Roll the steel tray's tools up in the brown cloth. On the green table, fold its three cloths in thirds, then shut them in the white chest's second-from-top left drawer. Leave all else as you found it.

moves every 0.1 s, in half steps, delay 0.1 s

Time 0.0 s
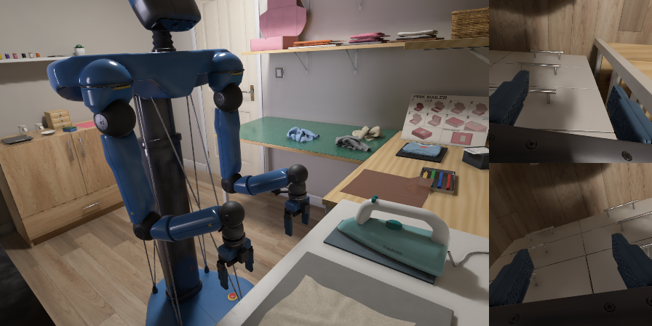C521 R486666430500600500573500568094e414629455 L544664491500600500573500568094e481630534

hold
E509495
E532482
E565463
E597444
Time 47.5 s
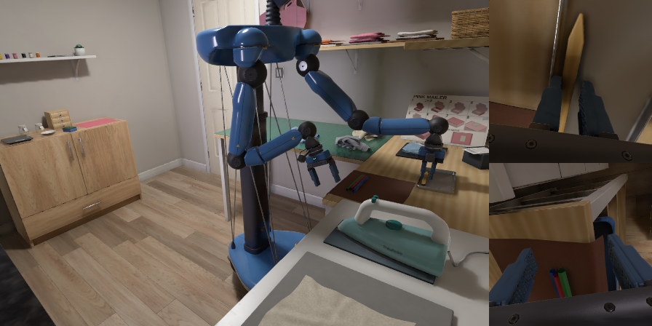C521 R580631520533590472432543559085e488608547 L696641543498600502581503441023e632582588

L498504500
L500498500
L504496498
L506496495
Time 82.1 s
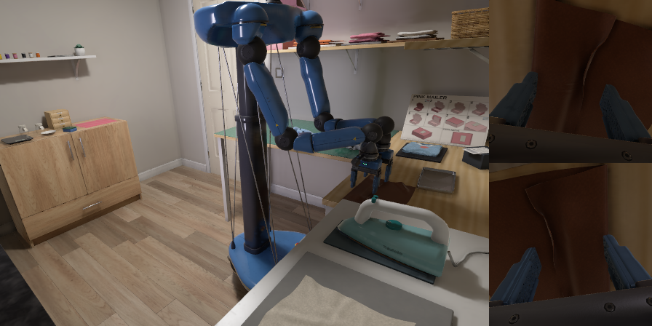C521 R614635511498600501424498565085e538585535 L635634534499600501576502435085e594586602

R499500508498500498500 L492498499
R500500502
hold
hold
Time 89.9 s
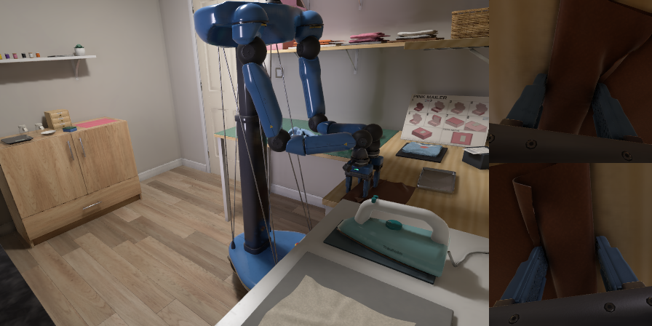C521 R610643517500600500424500565060e532587538 L629643537500600500576499435055e589588607

R496500504500500500496 L494500505
R494500505500500500496 L496500504500500500496
R494500505 L496500504
R494500505 L494500505500500500496
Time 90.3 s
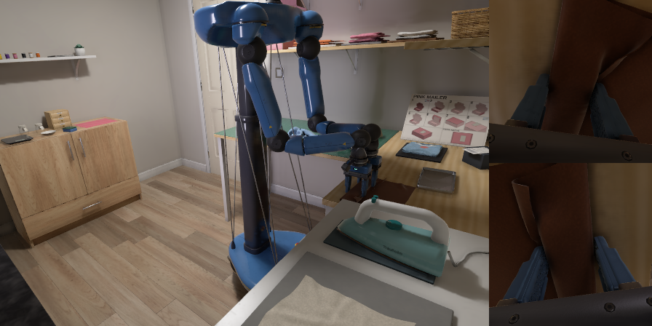C521 R609643518500600500424500565056e531587538 L628643538501600500576499435048e589588608

R494500505500500500496 L494500505
L496500502500500500496
R496500502500500500496 L496500502
L498500502500500500496
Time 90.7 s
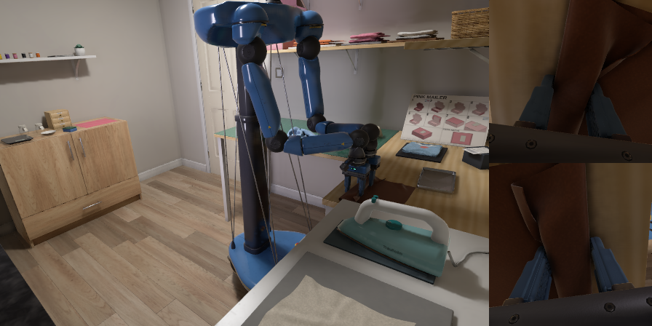C521 R608643519500600500424500565048e530587539 L627643539501600500576499435040e588588609

R500500502500500500496
R500500500 L500498500500500500496
R500500500502500500496
L500500500500500500496
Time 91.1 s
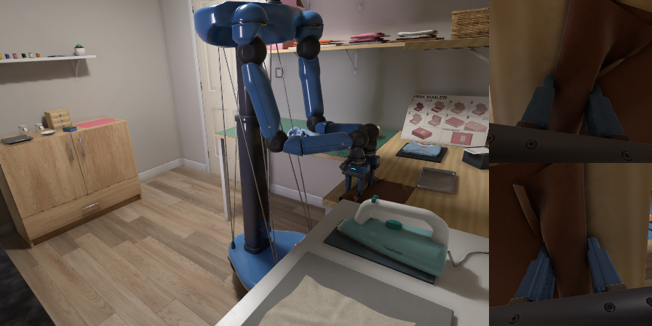C521 R608643519500600499424501565040e530587539 L626643539500600500576499435037e588588610

R500498500500500500496 L500500500500500500496
hold
R500500500500500500496 L500500500500500500496
hold
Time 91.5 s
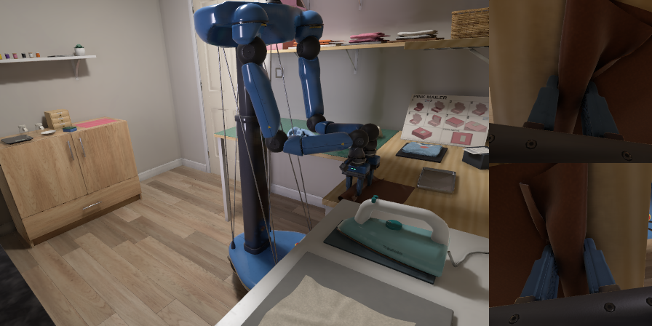C521 R607643519500600500424500565028e530587539 L626643539500600500576499435026e588588609

R500500500500500500496 L500500500500500500496
hold
R498500502500500502496 L500500500500498500496
hold
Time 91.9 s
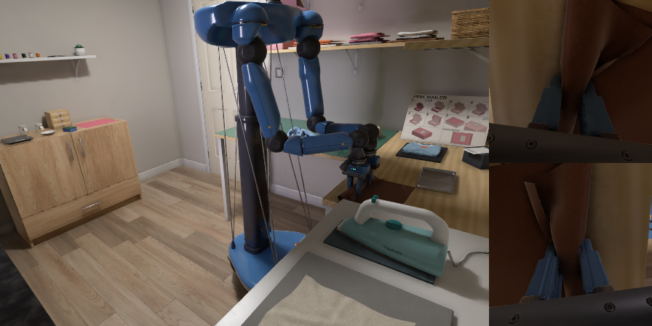C521 R608643519500600500424500565025e530587539 L626643539500600500576500435024e588588609

hold
R494502503500498500500
hold
hold
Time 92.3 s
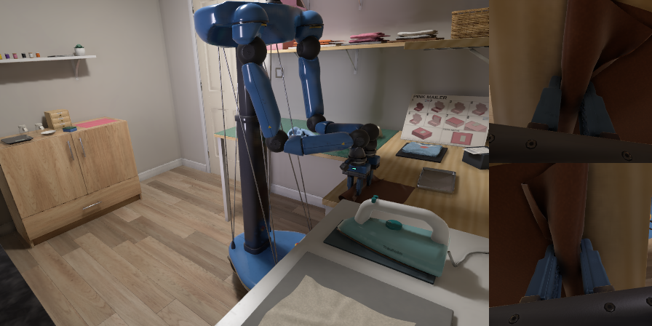C521 R608643519500600500424500565026e530587539 L626643539500600500576500435025e588588609

hold
hold
hold
hold
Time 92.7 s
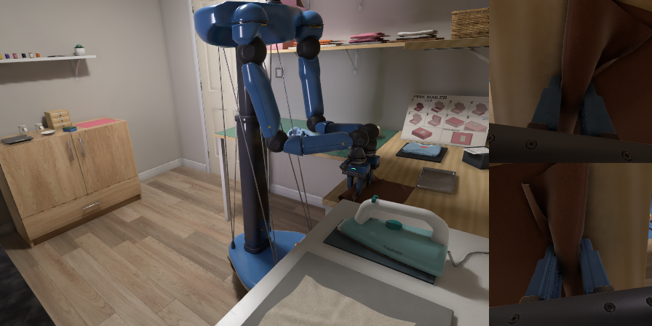C521 R608643519500600500424500565026e530587539 L626643539500600500576500435025e588588609

hold
Re500486500 L502502500e500486500
R498502502e500476500 Le500476500
Re500476500 Le500476500
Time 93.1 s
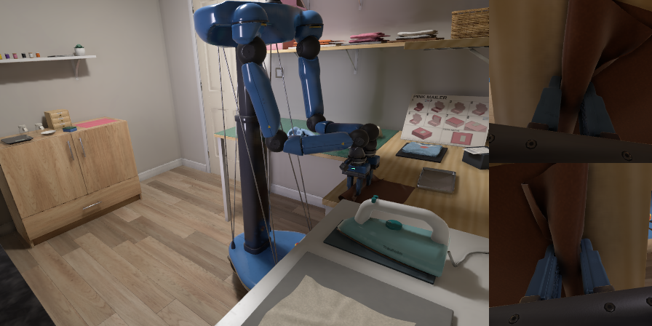C521 R608643519500600500424500565026e530586539 L626643539500600500576500435025e588587609

L500500500
hold
hold
hold
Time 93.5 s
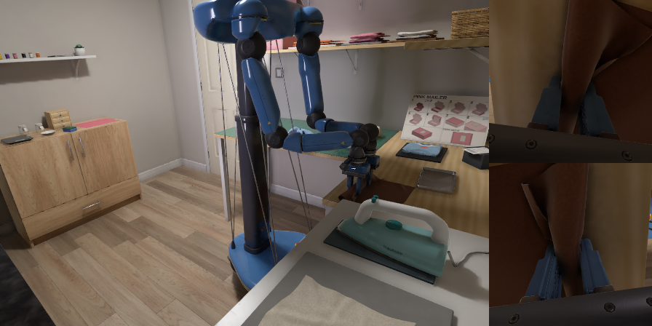C521 R608643519500600500424501565026e530583539 L626643539500600500576500435025e588584610

hold
hold
R498502500509498511500 L502500498509500511500
R498500500518498522500 L502500498516500520500
R500498500521500526500 L504498496521498524500
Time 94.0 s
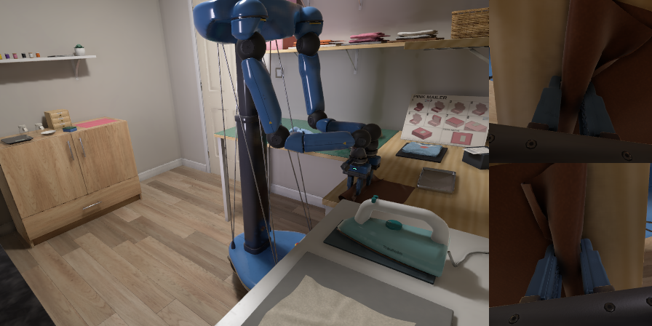C521 R607642519495600504424494565026e532583538 L626643539495600504575507435025e589584608

R500498500521500526500 L504496498521498526500
R500496500523498526500 L502494498521498526500
R498494500523498526500 L502494498521498524500
R498496500521500526500 L502494498521498524500
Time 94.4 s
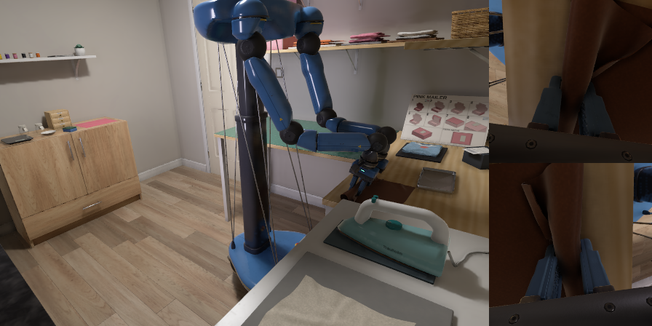C521 R608641518475594522429466561026e548576531 L626641539475594522571533438025e599578594

R498496500521500524500 L502494498521498526500
R500496500521498524500 L504494498521498526500
R500496500521498524500 L504494498520500522500
R498496502514498515500 L502494498513500513500
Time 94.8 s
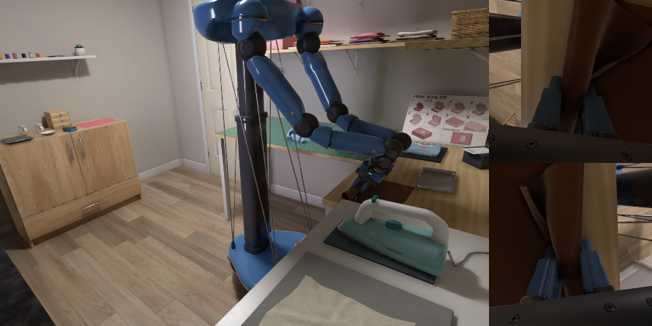C521 R608640518460585534436447556025e558569526 L627640539460585534564553444024e606572585

hold
R496500502 L500498500500498500500
hold
hold
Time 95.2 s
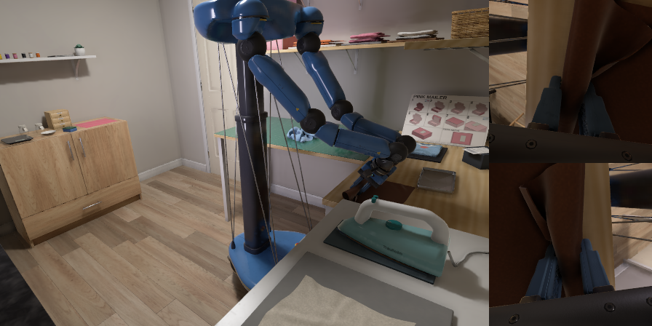C521 R608640518457582537438443553025e563565523 L627640539457582538562557446024e610568580

hold
L502500498
hold
hold
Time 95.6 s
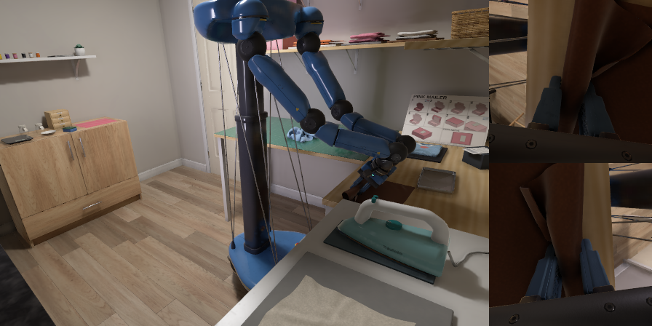C521 R608640518457582537438443553025e563565523 L627640539457582538562557446024e610568580

hold
hold
hold
hold
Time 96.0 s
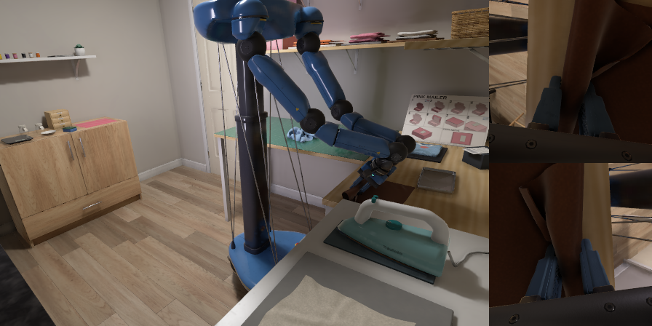C521 R608640518457582537438443553025e563565523 L627640539457582538562557446024e610568580

hold
hold
hold
hold
